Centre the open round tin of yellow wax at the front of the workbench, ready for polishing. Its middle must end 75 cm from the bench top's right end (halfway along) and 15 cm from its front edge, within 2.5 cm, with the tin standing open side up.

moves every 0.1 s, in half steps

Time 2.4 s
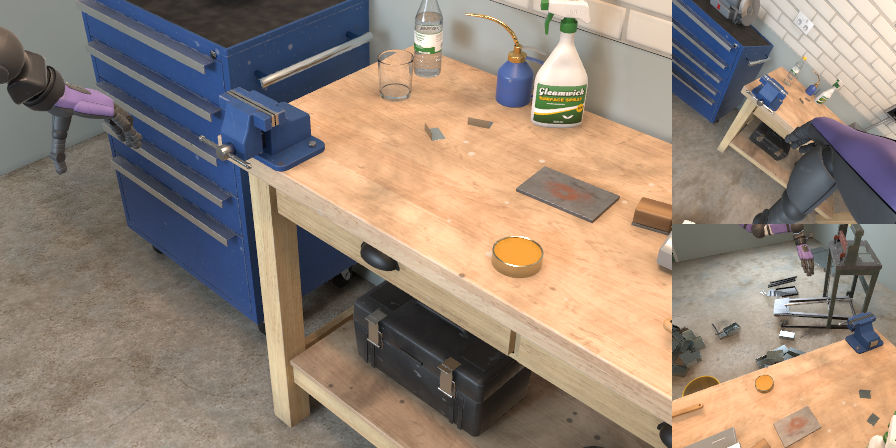C536 R404672539500600500573500569093t515490622i521603619m504605623r487605619l472601598e371635451

hold
R517502493498496497500
R544504480496488489500
R572508465495482482500
R587510459493476479500
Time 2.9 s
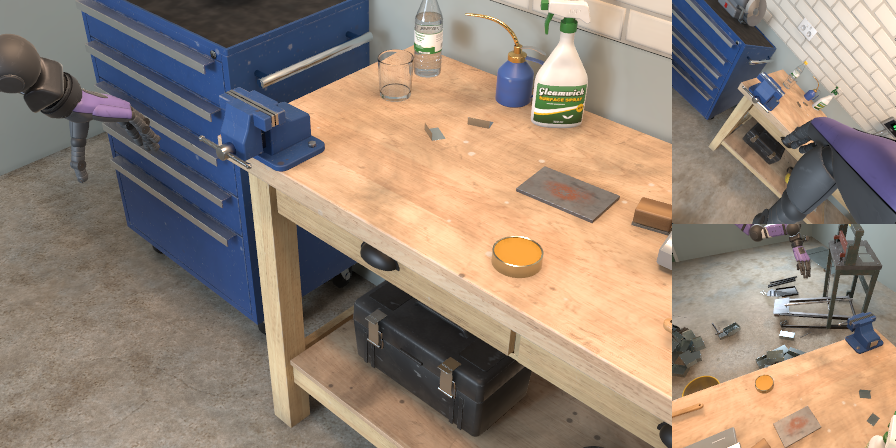C536 R414673534509600497566496575093t515490622i521603619m504605623r487605619l472601598e374639448

R597512456491474475500
R599512455491474475500
R598512453491474475500
R598512453491474475500
R598512453491474475500
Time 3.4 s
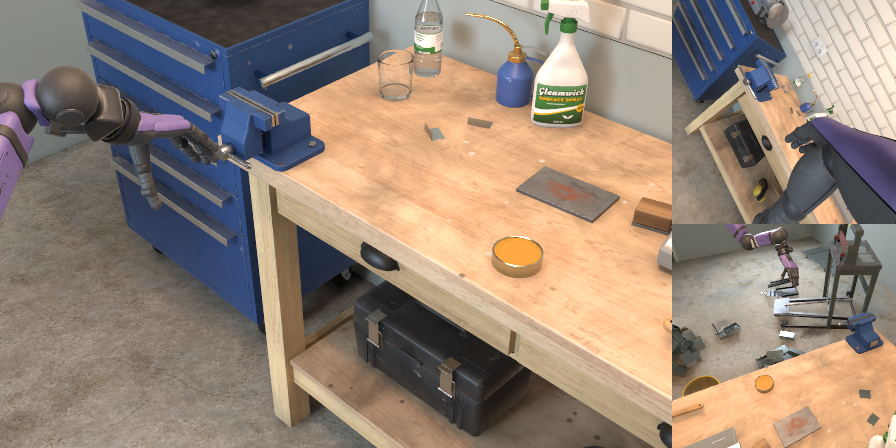C536 R440675522531595493544491589093t515490622i521603619m504605623r487605619l472602598e385651437

R598512453492474477500
R598512453492474477500
R598512453491474475500
R598512453491474475500
R598512453493474476500
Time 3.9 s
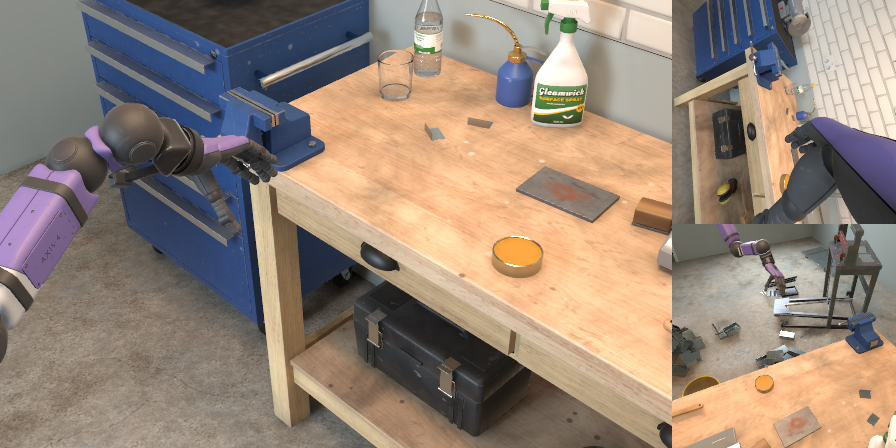C536 R464678511550586495523493597093t515490622i521603619m504605623r487605619l472602598e395660422

R598512453493474476500
R598514453491474475500
R598512453491472475500
R597514451492472477500
R598514450495480482500
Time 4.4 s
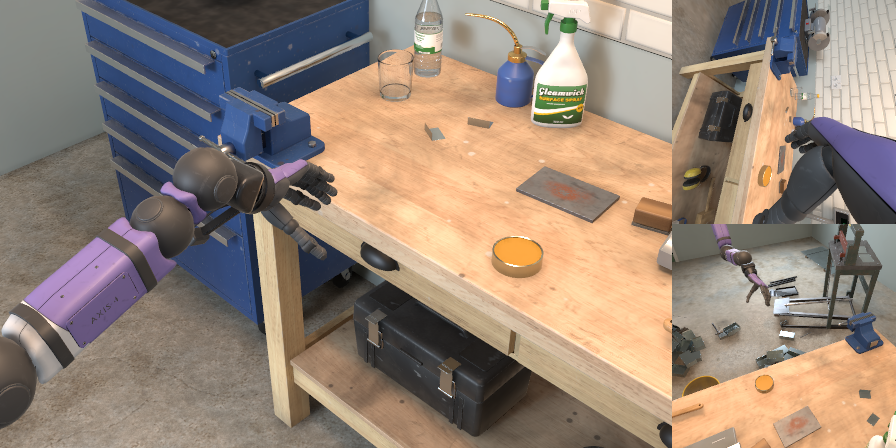C536 R490681499568573502499499600093t515490622i521603619m504605623r487605619l472602598e406663409

R599512455499490491500
R591508462501496497500
R576506468
R548504479
R522502490
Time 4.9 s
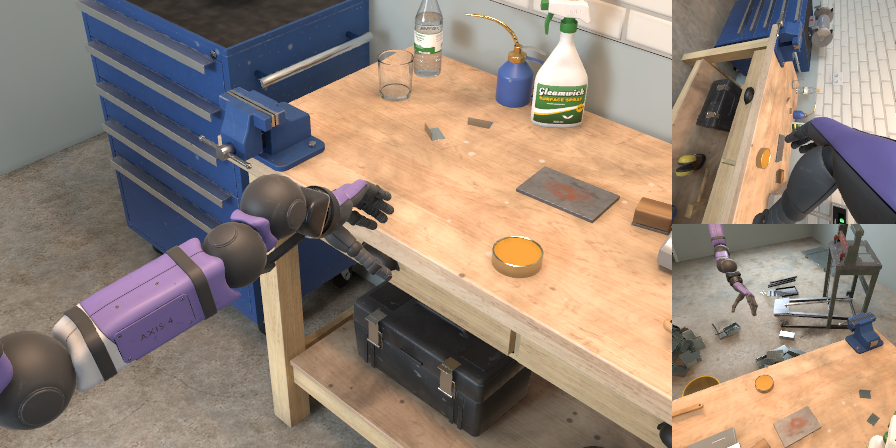C536 R511683489571571505494500600093t515490622i521603619m504605623r487605619l472602598e418659406

hold
R498500501
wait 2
B501500500
B507500500
B518500500
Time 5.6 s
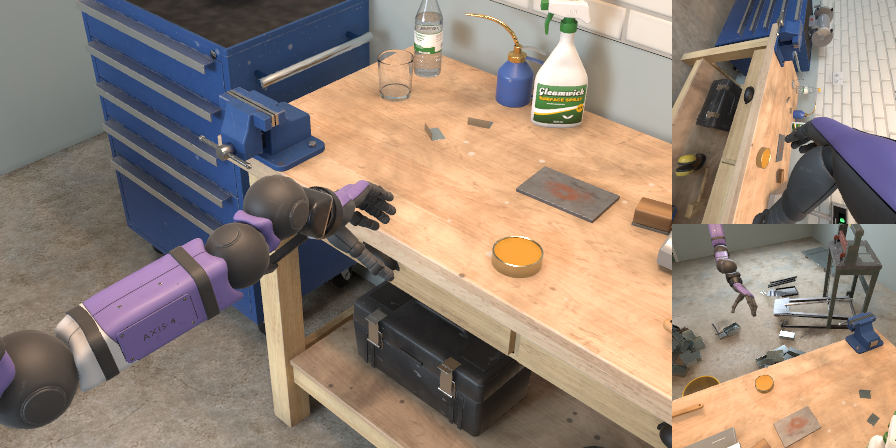C536 R512683489571571505494500600093t515490622i521603619m504605623r487605619l472602598e419659407

B532500500
B544500500
B554500500
B561500500
B566500500
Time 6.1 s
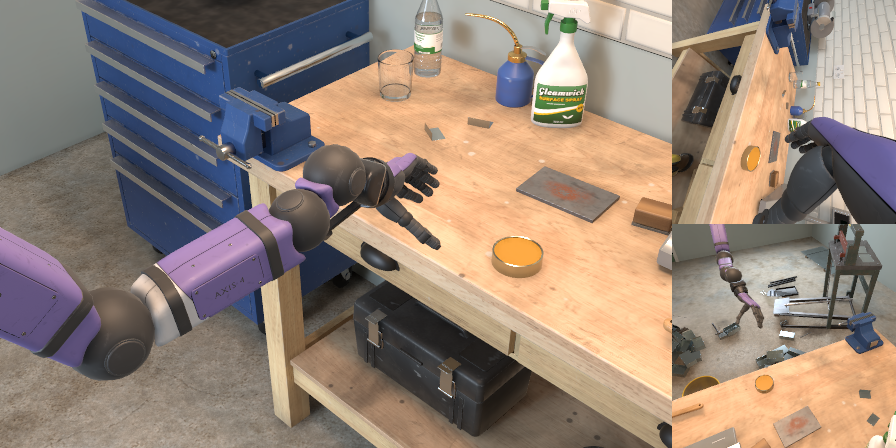C536 R531683508571571505494500600093t515490622i521603619m504605623r487605619l472602598e436659423

B568500500
B567500500
B563500500
B558500500
B550500500
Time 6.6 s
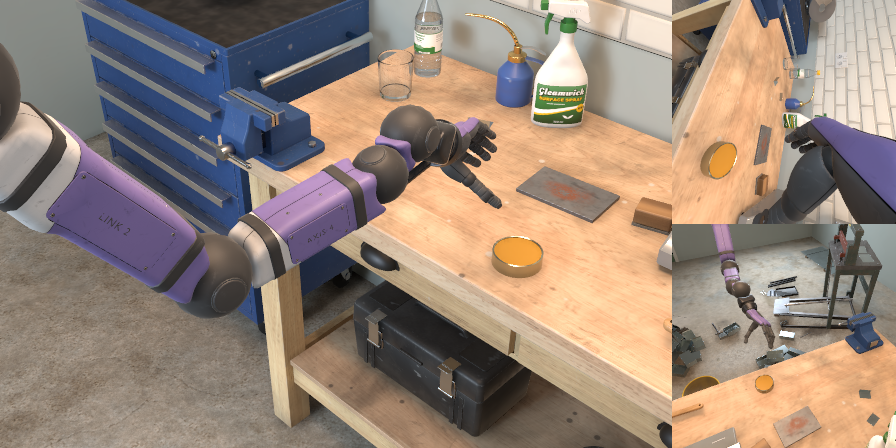C536 R555683531571571505494500600093t515490622i521603619m504605623r487605619l472602598e460659446

B540500500
B528500500
hold
hold
hold
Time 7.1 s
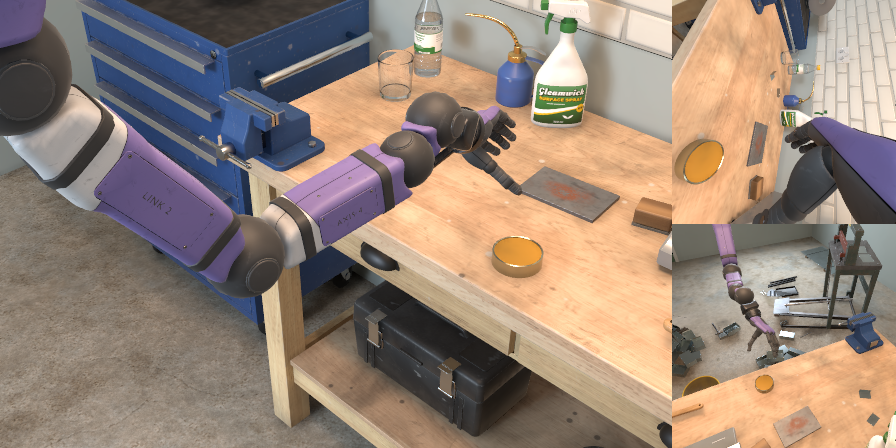C536 R562683537570571504494500600093t515490622i521603619m504605623r487605619l472602598e469659454

hold
hold
hold
hold
R500508500e500508500
R500520500e500520500
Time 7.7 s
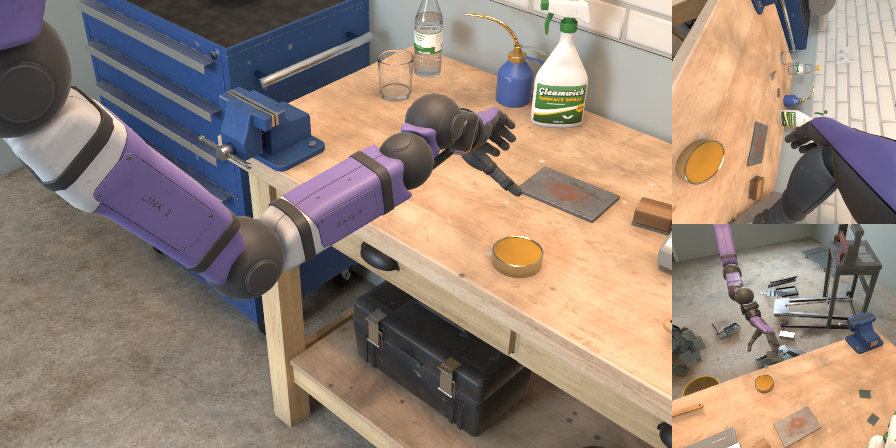C536 R562683537571571505494500600093t515490622i521603619m504605623r487605619l472602598e469659454

R500534500e500534500
R500544500e500542500
R500554500e497546499
R500554500e497546499
R500548500e500544500
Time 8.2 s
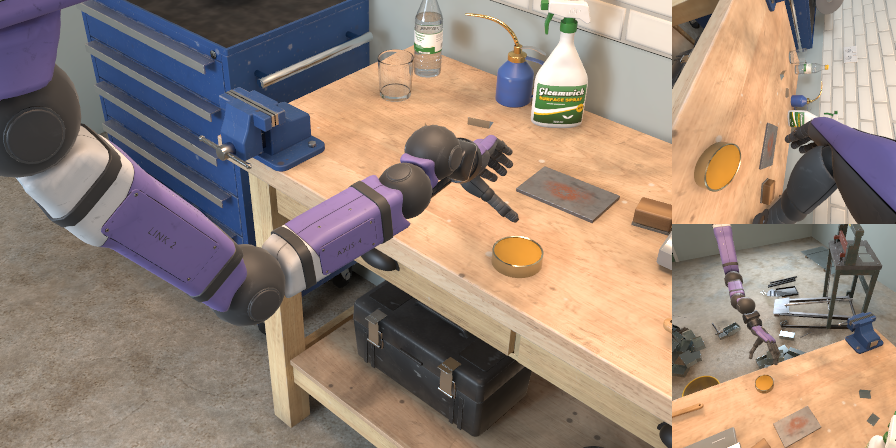C536 R562695537571571505494500600093t515490622i521603619m504605623r487605619l472602598e469669454

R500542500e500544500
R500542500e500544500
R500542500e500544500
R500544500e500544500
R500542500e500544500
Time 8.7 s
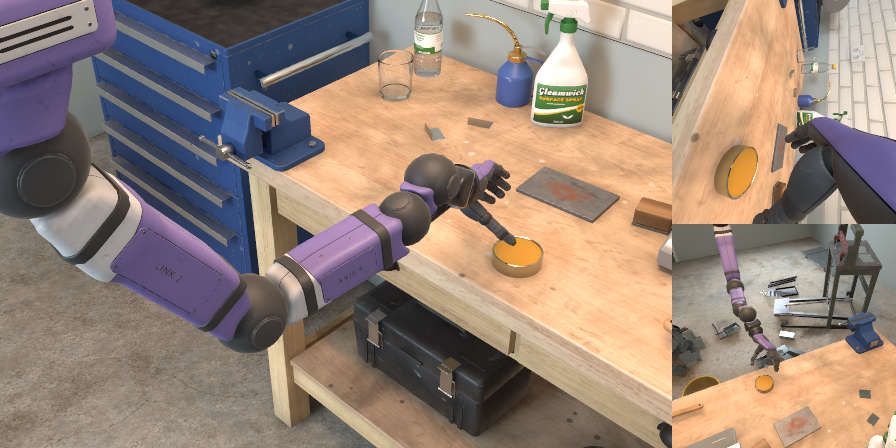C536 R562708537571571505494500600093t515490622i521603619m504605623r487605619l472602598e469681454

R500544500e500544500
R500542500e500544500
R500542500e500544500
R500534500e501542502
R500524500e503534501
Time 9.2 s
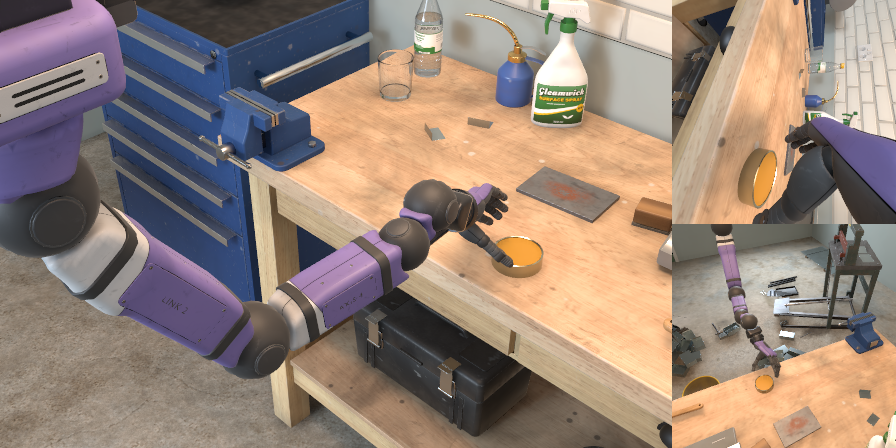C536 R562717537571571505494500600093t515490622i521603619m504605623r487605619l472602598e469692454

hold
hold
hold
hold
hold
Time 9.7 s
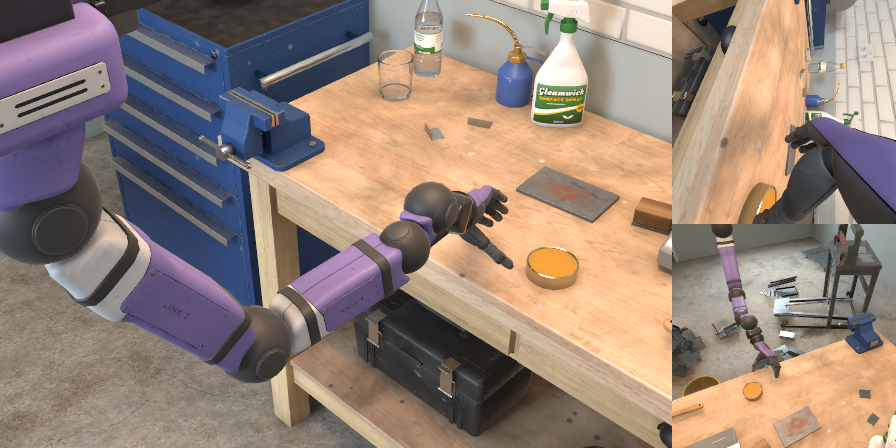C536 R562718537571571505494500600093t515490622i521603619m504605623r487605619l472602598e469694454

hold
hold
R519500494500502500500
R539500487500504500500
R553500484500506500500
R555502483500508500500
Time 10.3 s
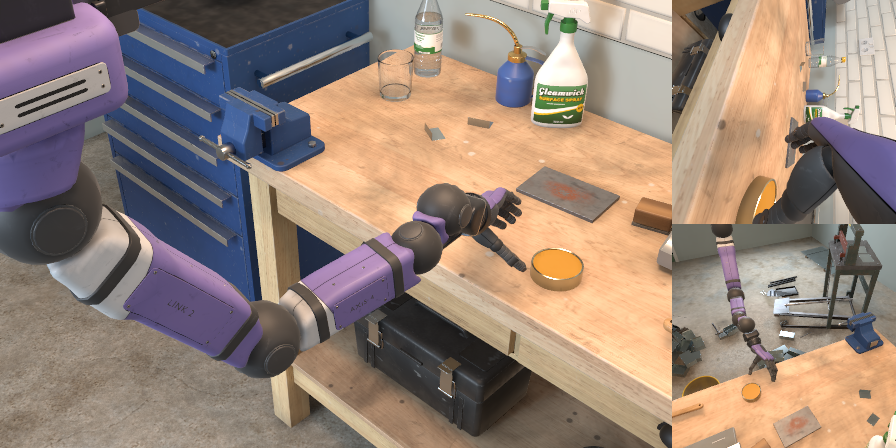C536 R568719535571571503496500600093t515490622i521603619m504605623r487605619l472602598e473692455

R557502483500508500500
R559502482500508500500
R556510482
R548520484
R532530488
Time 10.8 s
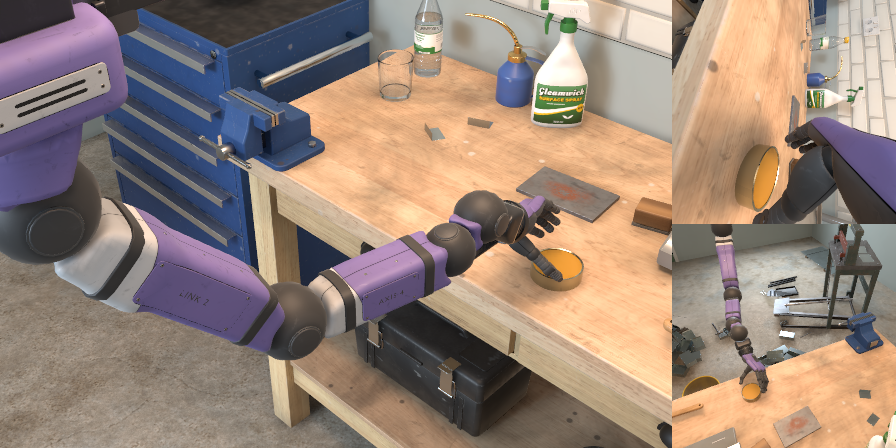C536 R583721530571571499501500600093t515490622i521603619m504605623r487605619l472602598e482685456

R516536496
R502534499
R500524500
R500512500
hold
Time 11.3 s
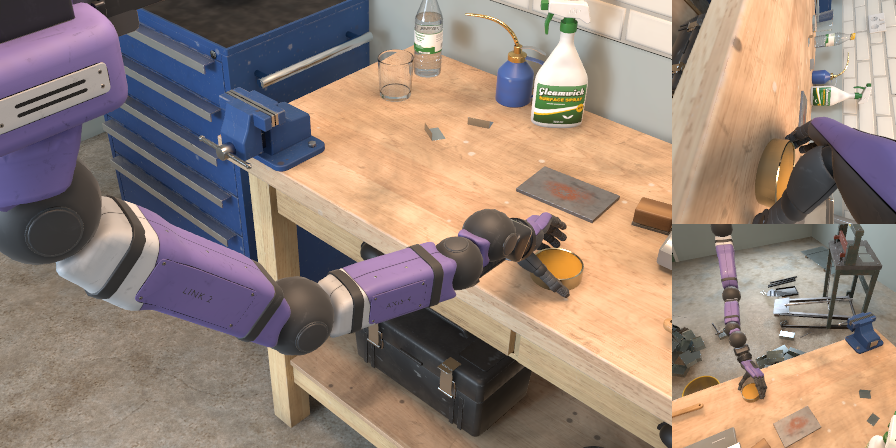C536 R585728530571571499501500600093t515490622i521603619m504605623r487605619l472602598e483684456

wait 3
Rt500508500i500493502m500492500r500492500l500494503
Rt500512500i500489503m500488500r500488500l500492504
Rt500511500m500488500r500489500l500492504
Rt500510500i500492502m500490500r500491499l501494503
Rt500504501i500502500m500502500r500499500l500499500
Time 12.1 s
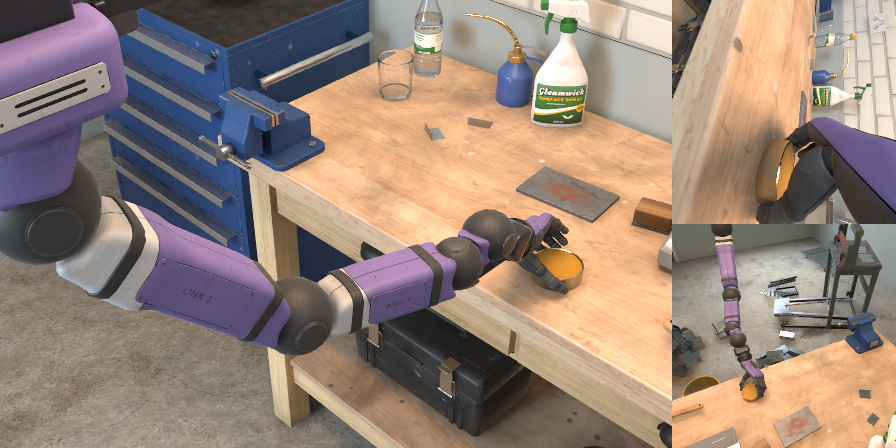C536 R585728530571571499501500600081t515499622i521596621m504594623r488594620l472594602e483684456

Rt500514501i500498501m500501500
Rt501523500i499492501m500498500r500503500
R500502500i499490502m500495501
R500496500t502522498i499486502m500492500r500498500l500498501
R501486502m500491500
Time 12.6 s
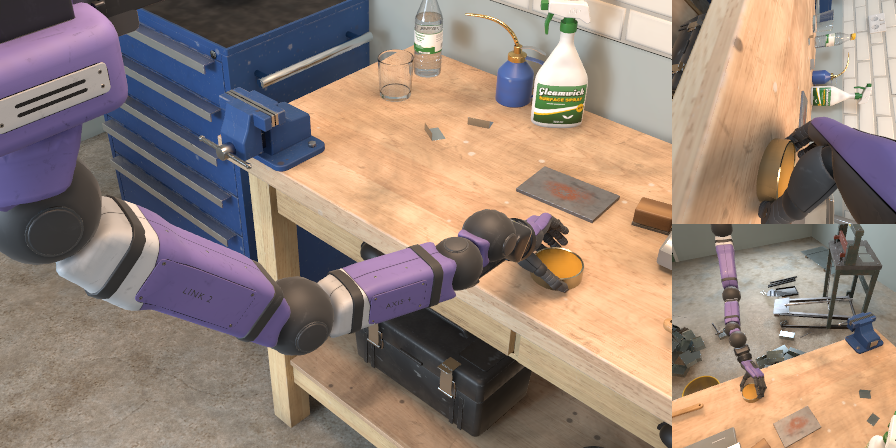C536 R585728530571571499501500600079t514503623i521597621m504596623r488594619l472594603e483684456

R502474508t502521499
R504462519t500522499i500488502
R505464520
R503478512
hold
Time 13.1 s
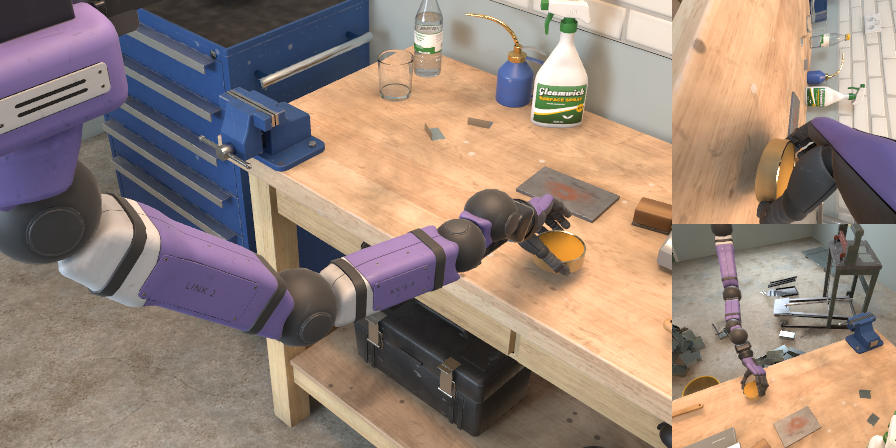C536 R585721533571571499501500600078t516502622i522596621m504594623r488592620l472591603e484682458

hold
hold
R503496510
R504494519
R506494531499498498500
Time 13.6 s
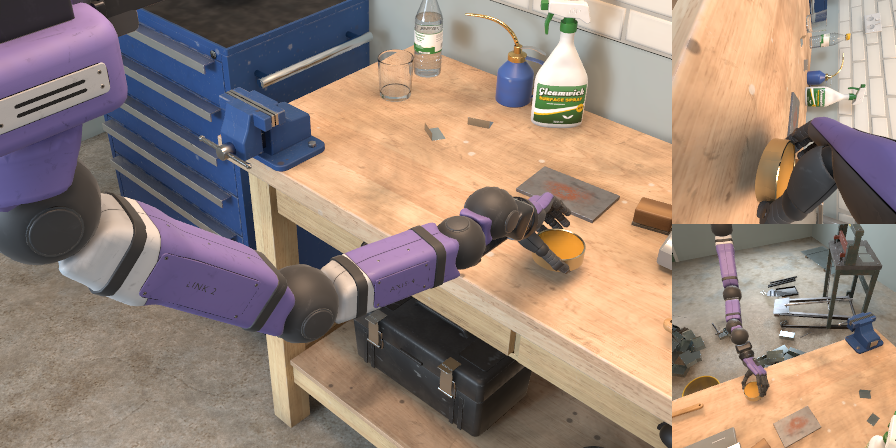C536 R586720535571571499501500600078t516502622i522596621m504594623r488592620l472591603e485681459

R507500535499496498500
R506514534
R505526525500496500500
R503530512
R502526503500498500500
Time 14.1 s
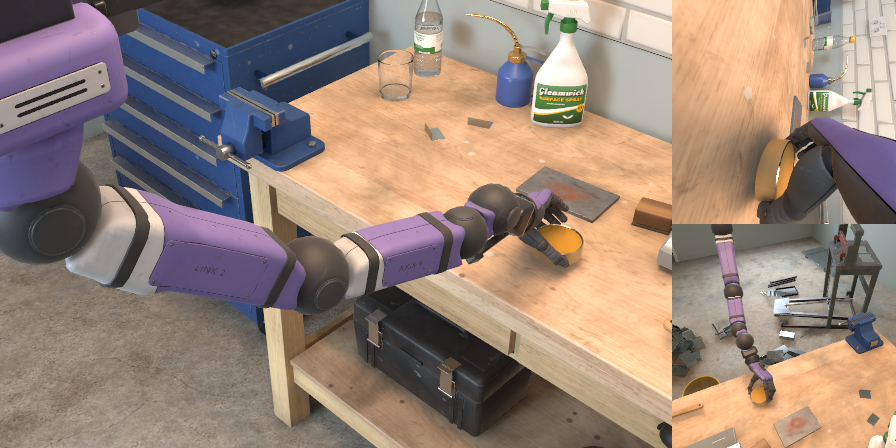C536 R587725541571570501498500600078t516502622i522596621m504594623r488592620l472591603e489674464

R499520503
R498514501t499523499m501493500
R501508502
hold
R500504500
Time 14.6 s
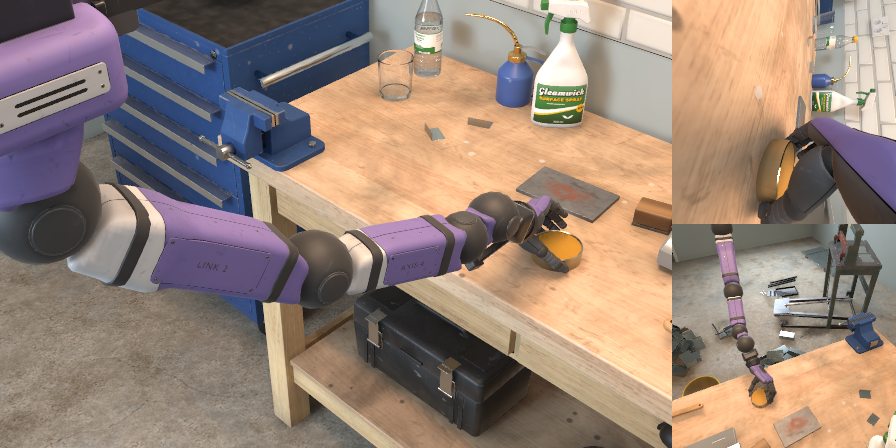C536 R587728542571570501498500600078t514502622i522596621m504594623r488592620l472591603e489673465

hold
R499504498
hold
R500500500500500500500
hold
hold
Rt502522499i499489502
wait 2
R500500500
hold
Rm500494500
Rt501510500i499495501m500497500
Rt500499500i500501500m500501500
Rt500498500i500501500m500502500r500502500l500501499
Rt500497500i500502499m500503500r500504500l500503499
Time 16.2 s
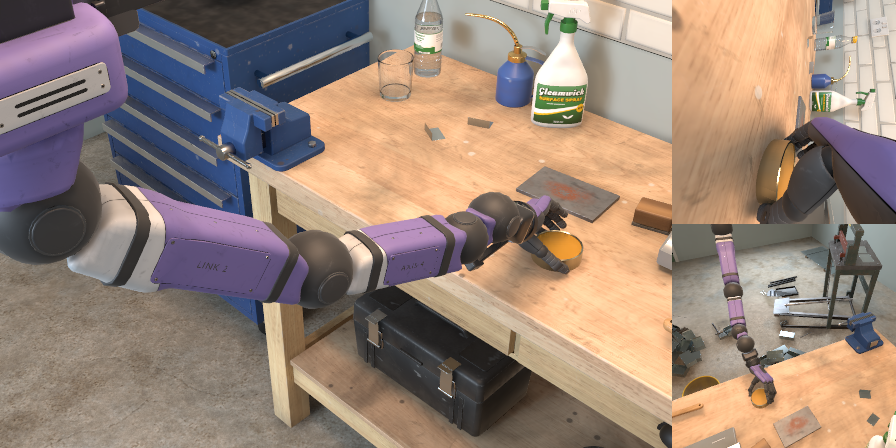C536 R587728542571570502498500600082t514499622i521598621m504595623r488592620l472591603e489673465

Rt500497500i500503499m500504500r500505500l500504498
Rt500491500i500506498m500509500r500512500l500508496
Rl500508496
Ri500503499
Rt501498500
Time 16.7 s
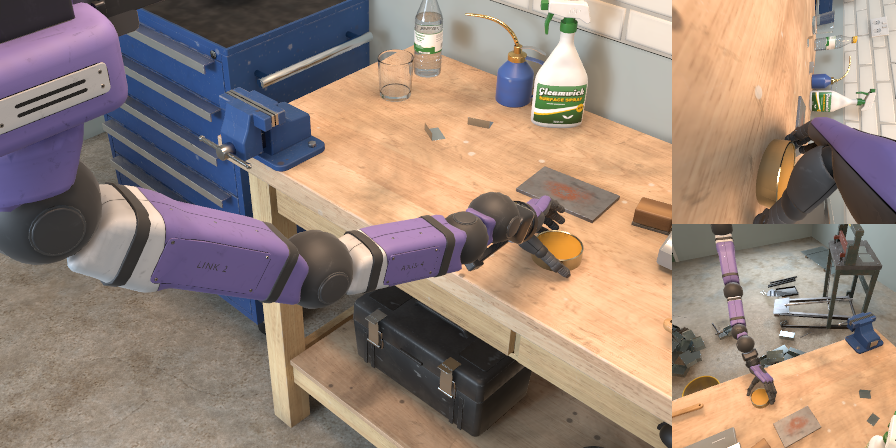C536 R587728542571570502498500600093t515490622i521604619m504605623r487605620l472601598e489673465

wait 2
R499500498
R496490498498500501500
R492474498
R479448500499500503500
R463426500500500504500
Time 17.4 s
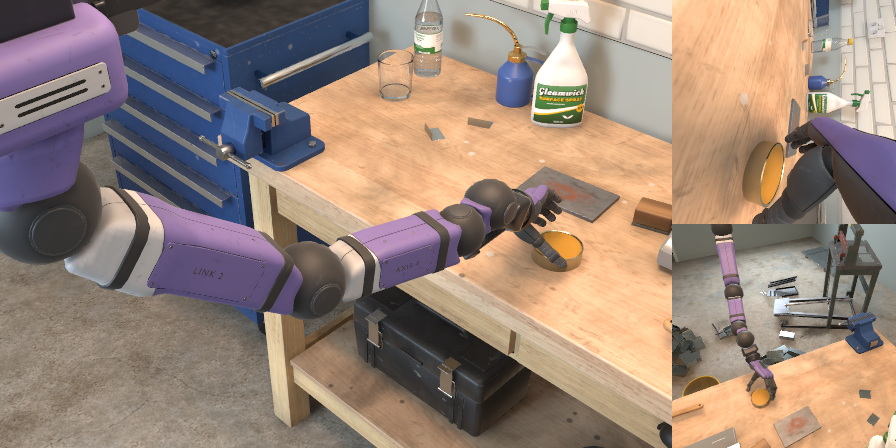C536 R584720542570571501498500600093t515490622i521604619m504605623r487605620l472602598e487676463

R449410499500500504500
R440410500500500504500
R440422500500500504500
R449438499499500505500
R467460498
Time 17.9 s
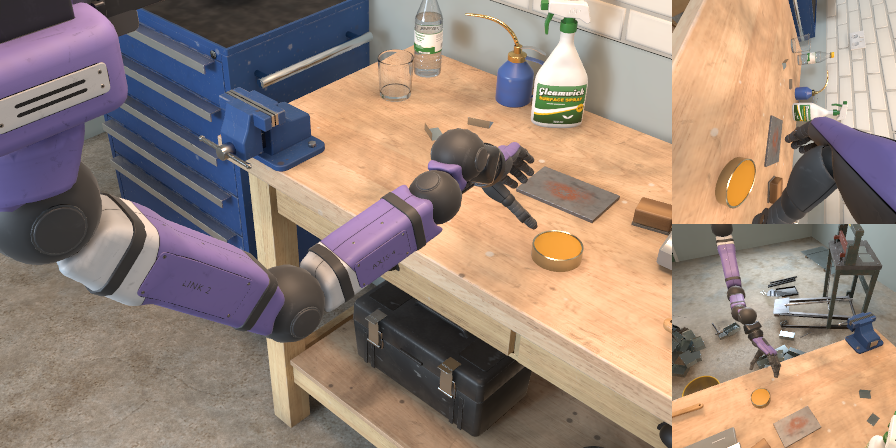C536 R570701541567574501498500600093t515490622i521604619m504605623r487605620l472602598e480684461

R486482499
R496498500
hold
hold
hold
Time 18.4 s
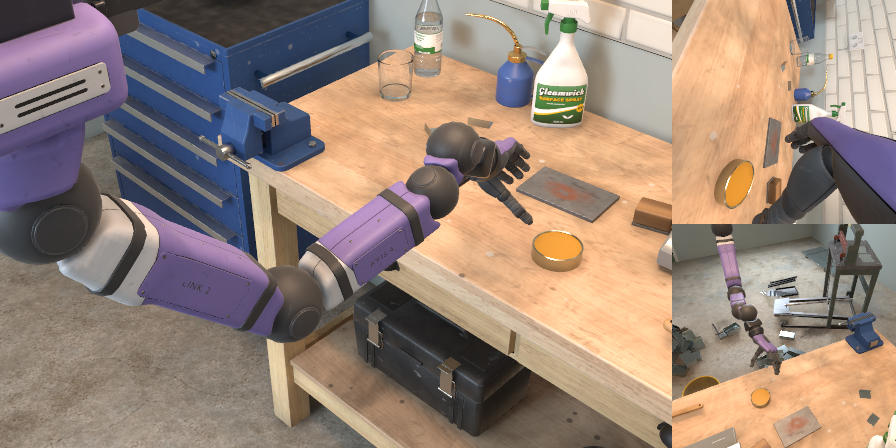C536 R569700541567574501498501600093t515490622i521604619m504605623r487605620l472602598e480684461

hold
hold
hold
hold
hold
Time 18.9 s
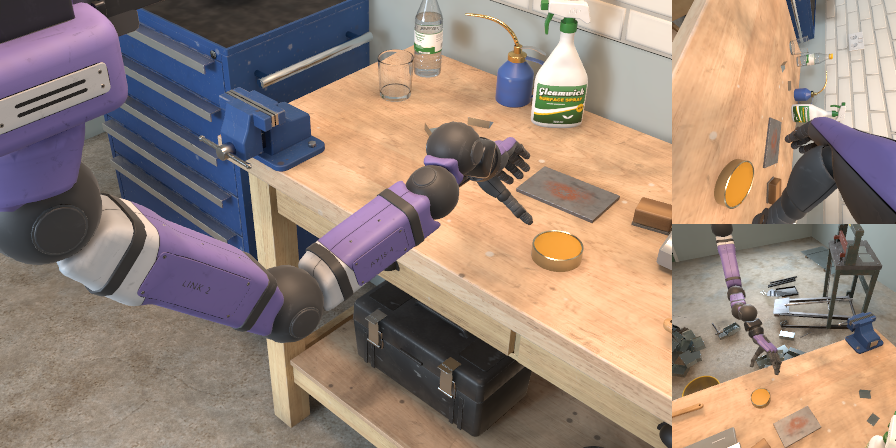C536 R569700541567574501498501600093t515490622i521604619m504605623r487605620l472602598e480684461

done
